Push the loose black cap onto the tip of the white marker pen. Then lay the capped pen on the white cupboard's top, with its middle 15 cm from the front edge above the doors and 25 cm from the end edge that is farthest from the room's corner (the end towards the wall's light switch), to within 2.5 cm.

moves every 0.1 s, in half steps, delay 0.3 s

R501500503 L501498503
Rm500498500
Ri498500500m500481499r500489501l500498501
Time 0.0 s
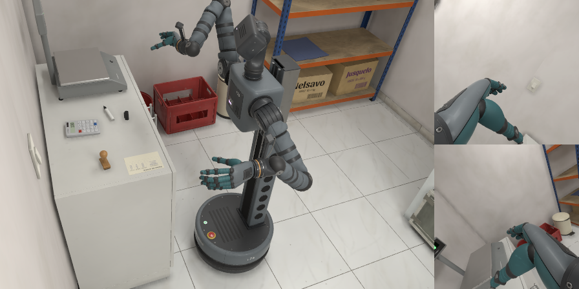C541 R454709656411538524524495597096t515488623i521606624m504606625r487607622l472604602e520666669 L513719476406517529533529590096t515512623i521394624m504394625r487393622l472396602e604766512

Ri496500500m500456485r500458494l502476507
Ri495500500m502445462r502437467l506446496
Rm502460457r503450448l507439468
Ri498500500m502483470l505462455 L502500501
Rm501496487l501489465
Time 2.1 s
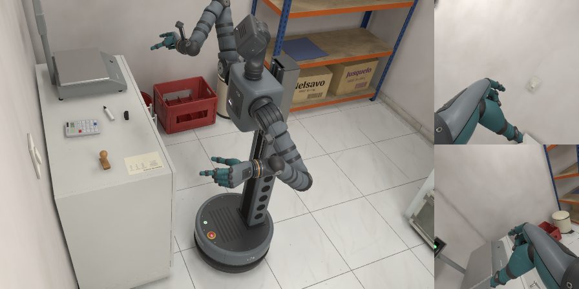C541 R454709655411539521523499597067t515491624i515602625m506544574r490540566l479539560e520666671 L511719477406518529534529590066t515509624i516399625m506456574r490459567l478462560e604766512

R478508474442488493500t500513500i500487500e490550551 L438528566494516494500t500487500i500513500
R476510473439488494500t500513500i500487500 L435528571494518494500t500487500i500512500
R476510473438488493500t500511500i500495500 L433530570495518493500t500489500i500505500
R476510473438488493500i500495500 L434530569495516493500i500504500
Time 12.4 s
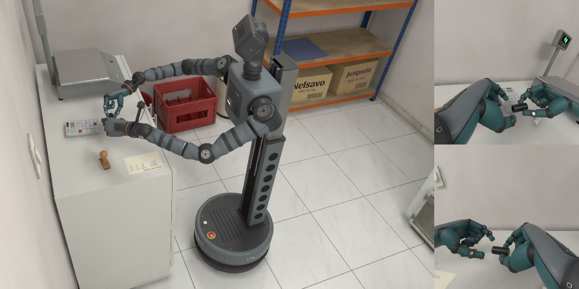C541 R409770599497563423408469478005t515533624i516561625m506545562r490542556l478542550e489750677 L412768586470555578595521522022t515479624i515428625m506457575r490460567l479461560e514757532

L500502516t500494500i500505500e491488511
L501502510i500505500e493490508
Lt500495500i500505500e494492506
Lt500496500i500505500
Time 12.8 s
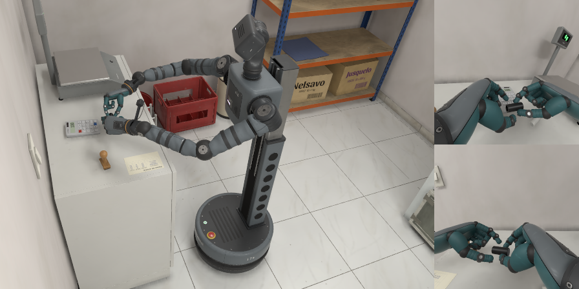C541 R409770599497563423408468478005t515533624i516561625m506545562r490542556l478542550e489750677 L410770590469555577595521523020t515478624i515429625m506457575r490460567l479461560e511755534

L506498501t500496500i500505500
Lt500496500i501505500
Lt500496500i501505500
Lt500501500i501505500
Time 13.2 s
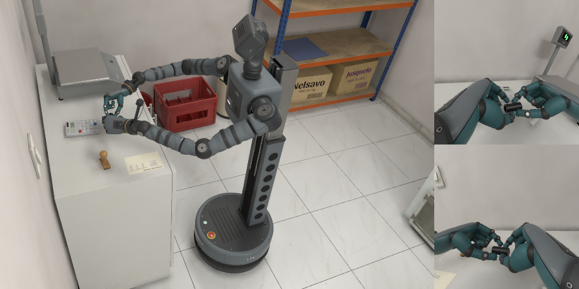C541 R409770599497563423408468478005t515533624i516561625m506545562r490542556l478542550e489750677 L410770591469555577595521524011t515471624i515435626m506457574r490460567l479461560e511754535

Lt500497499i500503499r500500499
Rt502513496r500501500 Lt501491497i501507497m500500498r500500498l500500499
Lt501485496i501512496m500500497r500500497l500500497
Lt501485495i502513495m500500497r500500497
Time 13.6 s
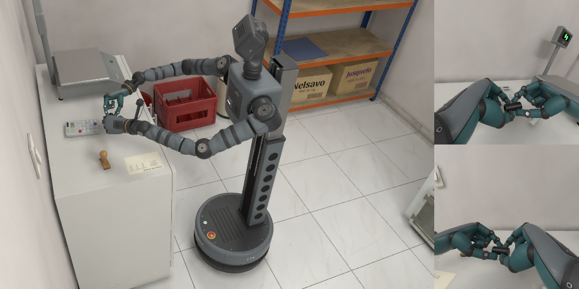C541 R409770599497563423408469478005t515533624i516561625m506545562r490542556l478542550e489750677 L410770591469555577595521523008t515471625i516439626m506457575r490460567l479461560e511754535

Lt501486496m500500497r500500497l501500497
Lm500500497r500500497
Lm500500497r500500497l500500498
L507496499m500500497r500500497l500500498
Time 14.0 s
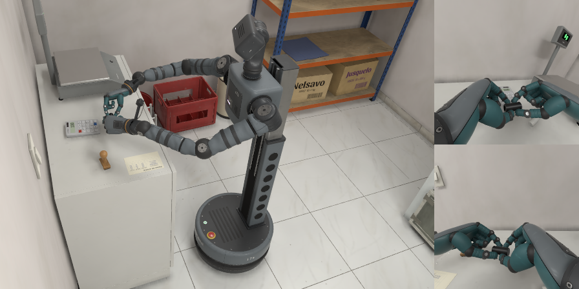C541 R409770599497563423408469478005t516533624i516562625m506545562r490543556l478542550e489750677 L410770591469555577595521523005t515468624i516440625m506456572r490460563l479460557e511754535

hold
L505498498m500500497r500499497l500499498
hold
Lt502486496m500500497l500499498
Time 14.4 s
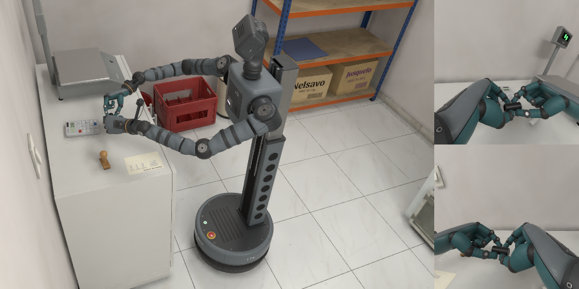C541 R409770599497563423408469478005t516533624i516561625m506545562r490543556l478542550e489750677 L410770591469555577595521524006t515468624i516440625m506456568r491460560l479460554e511754535

Rt501507498i501494498 Lm500500497r499499499
R502498501t499500500i500499500
R503498504t500499500i500501500
R503496506t500498500i500501500 Lm500499499r500499499l500499499
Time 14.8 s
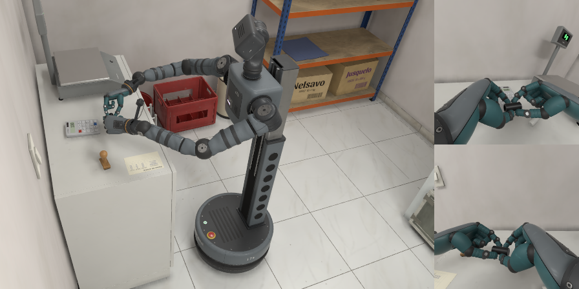C541 R409770599497563423408469478005t516533624i516562625m506545562r490543556l478542550e489750677 L410770591469555577595521524006t515468624i516440625m506456565r491459557l479459552e511754535

R501494510t500498500i500502500
R502494513t500497500i500503500
R500492516t500493500i500507500m500499504r500498503l501498502
R500490521502500501500t500493500m500499506r500497504l501498505
